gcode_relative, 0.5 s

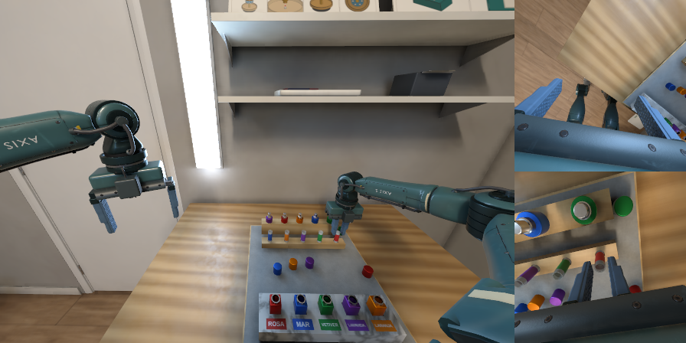R 448 -523 84, 1 0 -100, -42 -91 0, 24. L 492 62 305, 0 0 -100, 0 -100 0, 110. Base. Camera 114 -38 549, 84 -37 -40, -41 -91 0

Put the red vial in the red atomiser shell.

T1 G91 G1 X0.0 Y-0.1 Z7.5 A0.0 B0.0 C0.0 S9.3
